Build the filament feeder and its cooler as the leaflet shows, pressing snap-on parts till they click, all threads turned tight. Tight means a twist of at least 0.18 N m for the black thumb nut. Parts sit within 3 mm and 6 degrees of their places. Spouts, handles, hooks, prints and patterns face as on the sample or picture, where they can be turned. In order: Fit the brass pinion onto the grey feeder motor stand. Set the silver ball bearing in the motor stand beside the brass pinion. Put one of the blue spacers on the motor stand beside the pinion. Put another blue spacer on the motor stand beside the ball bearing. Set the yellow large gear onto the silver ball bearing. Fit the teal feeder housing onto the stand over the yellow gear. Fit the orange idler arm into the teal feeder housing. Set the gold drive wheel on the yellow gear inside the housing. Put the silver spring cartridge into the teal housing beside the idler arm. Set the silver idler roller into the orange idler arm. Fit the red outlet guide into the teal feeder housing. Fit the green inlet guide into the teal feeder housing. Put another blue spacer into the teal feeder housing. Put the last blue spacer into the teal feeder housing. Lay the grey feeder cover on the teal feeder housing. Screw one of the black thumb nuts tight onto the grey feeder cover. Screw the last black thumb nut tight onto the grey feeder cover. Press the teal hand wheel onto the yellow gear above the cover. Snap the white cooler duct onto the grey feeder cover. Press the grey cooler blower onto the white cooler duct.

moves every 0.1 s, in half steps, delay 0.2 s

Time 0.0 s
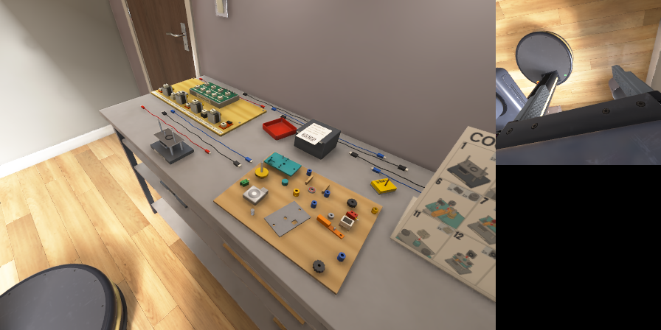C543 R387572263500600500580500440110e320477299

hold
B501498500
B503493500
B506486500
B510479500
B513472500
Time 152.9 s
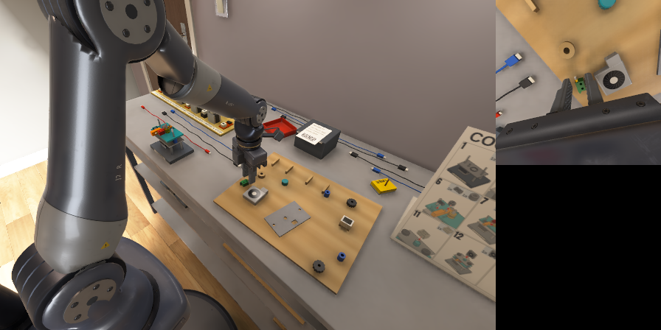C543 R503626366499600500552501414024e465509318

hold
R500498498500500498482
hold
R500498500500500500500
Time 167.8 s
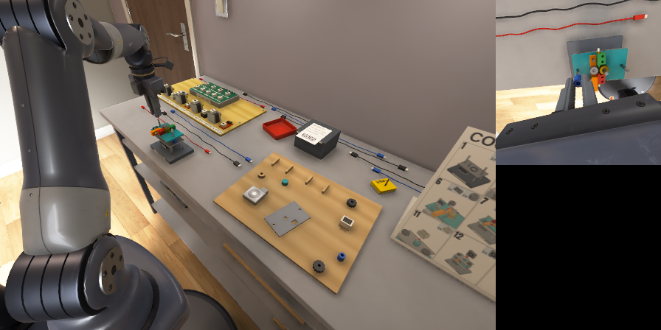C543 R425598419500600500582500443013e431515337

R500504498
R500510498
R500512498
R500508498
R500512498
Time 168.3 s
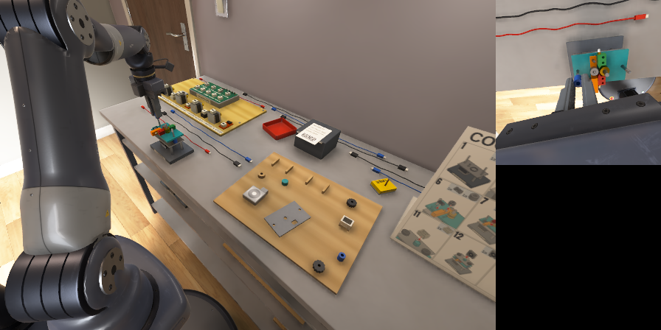C543 R425600419500600500582500443013e431516338

R500518498
R500526498
R500530498
R500526498
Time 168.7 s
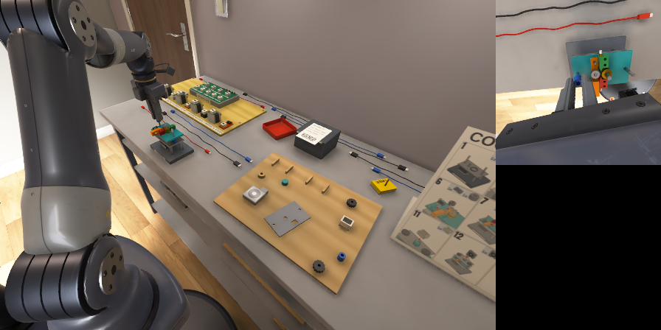C543 R425603419500600500582500443013e431516338

R500514498500500500500
R500504498
hold
R500500498
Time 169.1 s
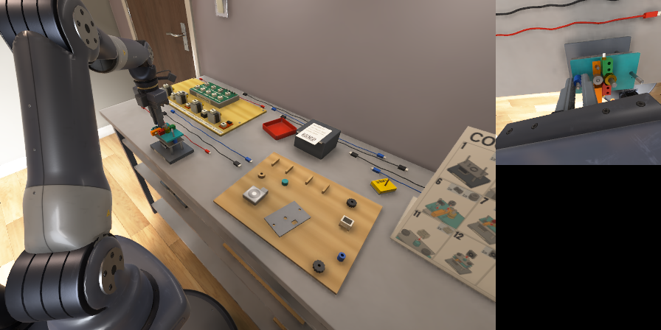C543 R425608419500600500582500443013e430518340

hold
R500500498500500500510
R500500498500500500506
hold
R502498498
R502496498
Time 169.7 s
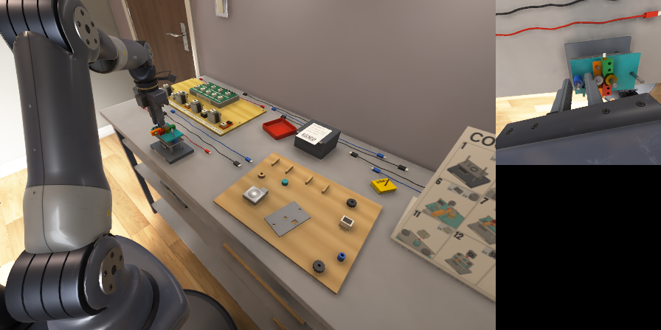C543 R425608419500600500582500443020e430518340

R500486498
R501472496
R503448494
R512432488
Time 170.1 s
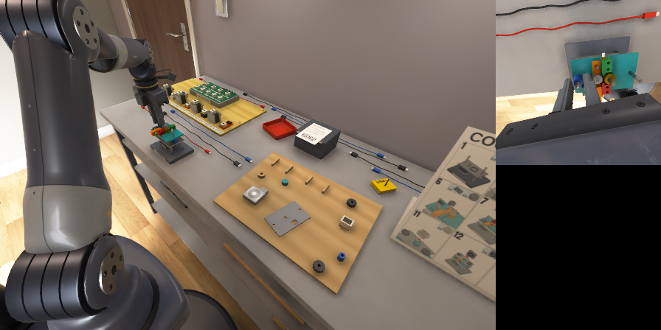C543 R425607419500600500582500443019e430518340

R541452465
R568480440
R581500430
R581506428
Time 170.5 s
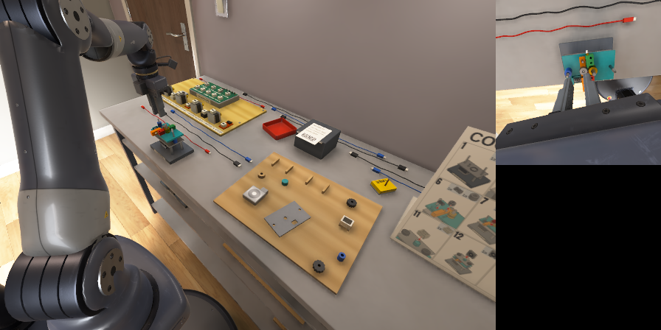C543 R431596414500600500582500443019e433513334

R581510430
R581510430500502500500
R581512430
R581512428500500500505
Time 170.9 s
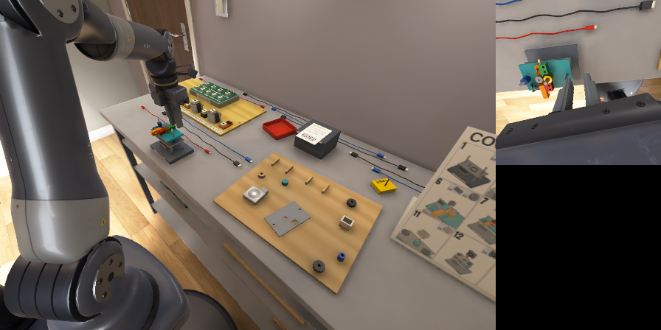C543 R449598398500600501582500443019e439506322

R579512429498500500500
R578514431
R582514430
R581514430
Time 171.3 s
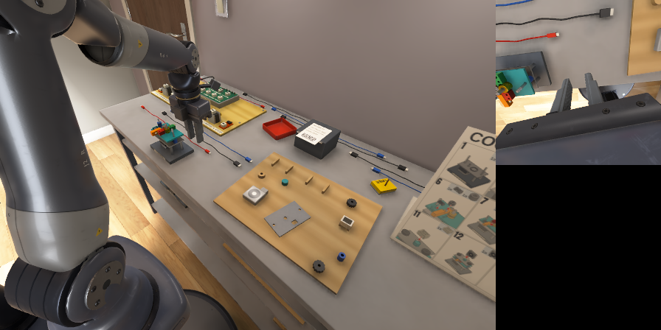C543 R466601383499600500582501442024e444502312

R581516430500502498500
R580514432
R581514430
R579516429
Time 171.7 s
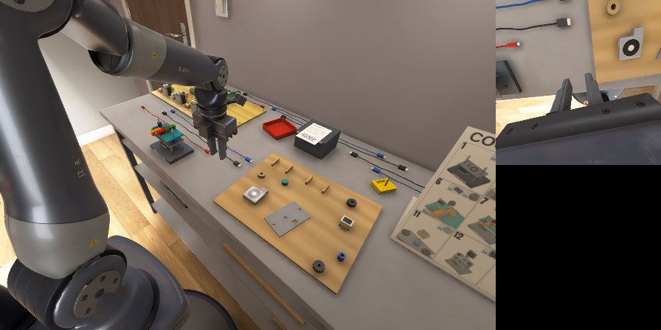C543 R484604367500600501581501441024e448500305

R580516432
R580516432
R580516432
R578516431
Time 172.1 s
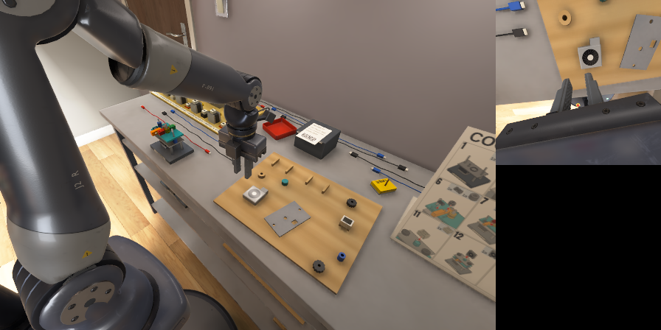C543 R501608352500600501581501441024e453500301

R578516431
R580516432
R582516430498502500500
R581516430
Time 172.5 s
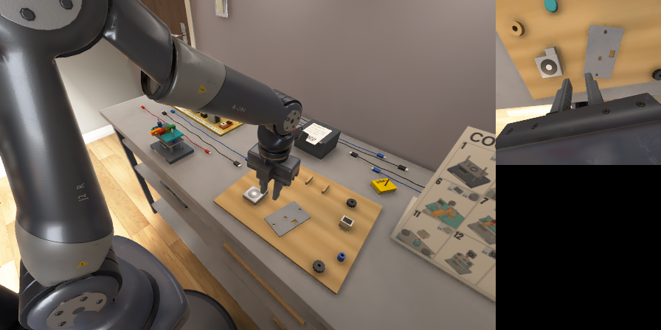C543 R518612337499600501581501441024e461501299

R580516432
R580516432
R578516433
R570516440
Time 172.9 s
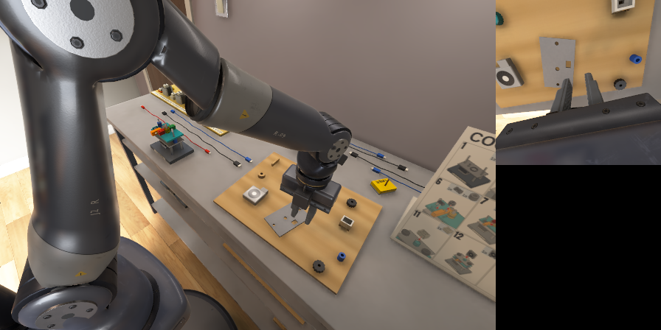C543 R536615321499600500581501441024e472505297

R556514450
R546510460
R537506468500502498500
R530504473
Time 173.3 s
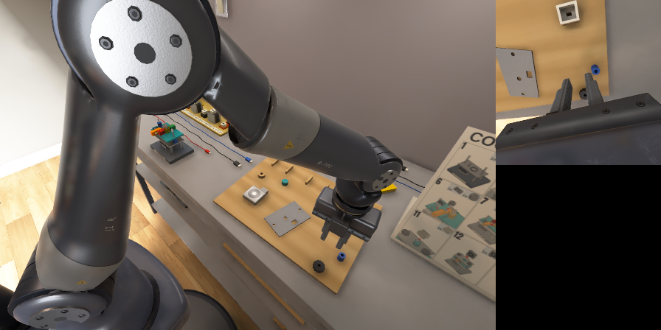C543 R550619309499600500581501441024e483510293

R515502485
R505500495
hold
hold
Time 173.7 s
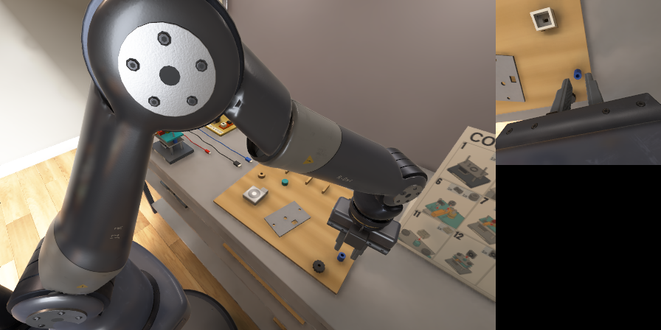C543 R556620304500600501580501440024e487512291

hold
hold
R498500502
R495500503
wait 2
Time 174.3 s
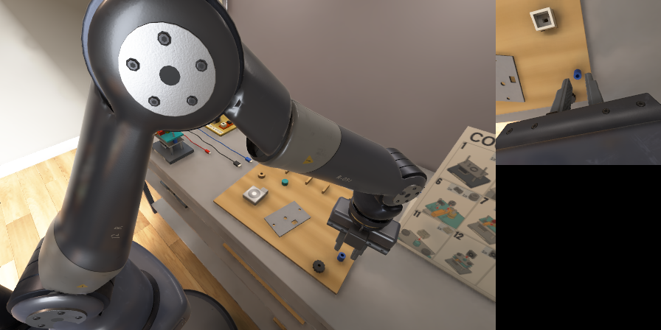C543 R555620304500600500580500440024e487512291

hold
R500514500
R498530500
R498532500
R498524498
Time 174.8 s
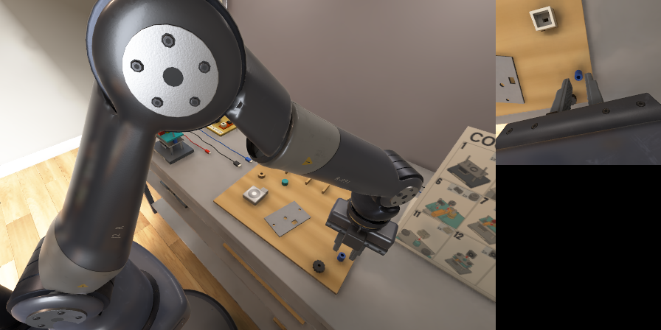C543 R555622304500600500580500440024e488513292

R500514498
hold
hold
R498498500
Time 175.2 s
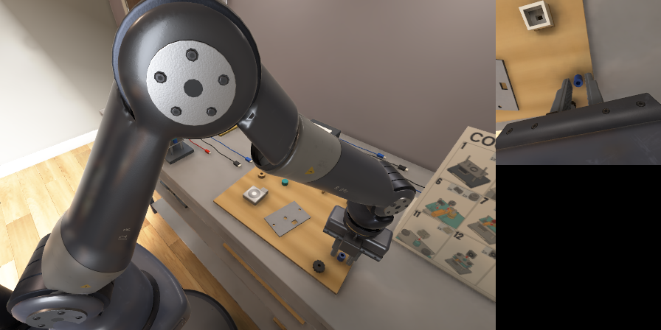C543 R555627304500600500580501440024e490515292

R498498500500500500482
hold
hold
hold
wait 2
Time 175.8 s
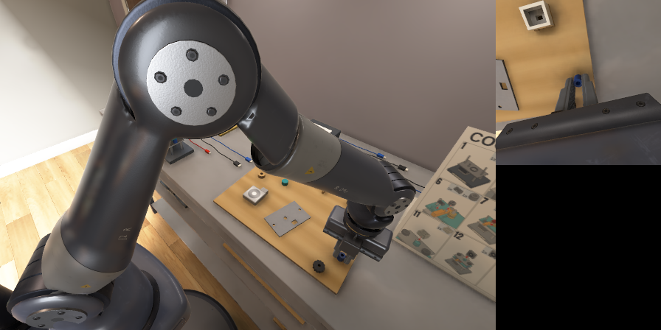C543 R555627304500600500580501440014e490515292

R498498502
R493490505
R486480512
R464472528500502500500
R442466546500504500500
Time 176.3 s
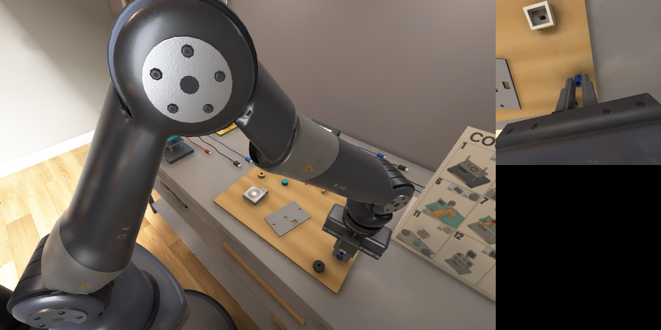C543 R554626305500600500580500440013e489514292

R430464558500506500500
R423466565500506502500
R418470568502506502500
R418474566502506500500
